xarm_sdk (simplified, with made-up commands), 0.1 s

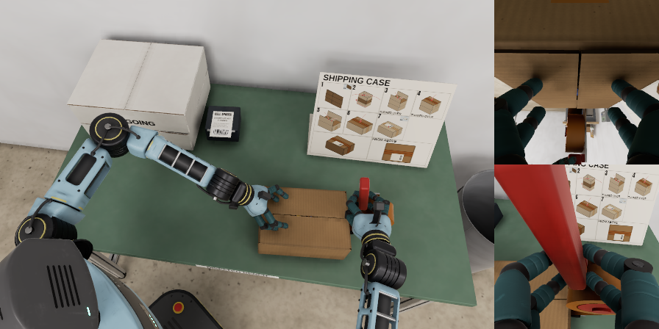R 685 -205 249, 70 57 -44, 65 -76 6, 15, tips 17 -19 132, 19 12 129, -19 16 130, -19 -16 131. L 550 -42 131, 46 -52 -72, 76 65 0, 73, tips 18 45 131, 19 -44 131, -19 -45 131, -19 46 131. Base. Camera 228 -265 1062, 34 37 -86, 71 -70 -2
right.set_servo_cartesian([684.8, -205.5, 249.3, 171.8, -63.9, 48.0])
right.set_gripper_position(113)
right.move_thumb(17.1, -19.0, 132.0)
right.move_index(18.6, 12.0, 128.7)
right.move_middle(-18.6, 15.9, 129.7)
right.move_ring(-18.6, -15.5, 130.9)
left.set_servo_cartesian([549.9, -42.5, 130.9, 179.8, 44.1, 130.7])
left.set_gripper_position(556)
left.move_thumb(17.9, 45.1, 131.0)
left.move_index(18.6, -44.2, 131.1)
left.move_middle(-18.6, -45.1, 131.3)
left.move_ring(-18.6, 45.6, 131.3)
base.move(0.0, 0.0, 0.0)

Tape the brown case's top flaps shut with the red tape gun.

right.set_servo_cartesian([681.9, -201.2, 276.2, 175.6, -64.0, 45.0])
right.set_gripper_position(0)
right.move_thumb(18.4, 9.4, 118.6)
right.move_index(19.6, -20.4, 106.9)
right.move_middle(-17.6, -23.0, 103.6)
right.move_ring(-17.6, 21.0, 107.4)
left.set_servo_cartesian([550.3, -42.0, 125.3, 179.8, 43.9, 130.8])
left.set_gripper_position(586)
left.move_thumb(19.9, 46.1, 131.0)
left.move_index(18.6, -47.2, 131.1)
left.move_middle(-18.6, -45.5, 131.6)
left.move_ring(-18.6, 46.0, 131.6)
base.move(-0.1, 0.2, 0.0)
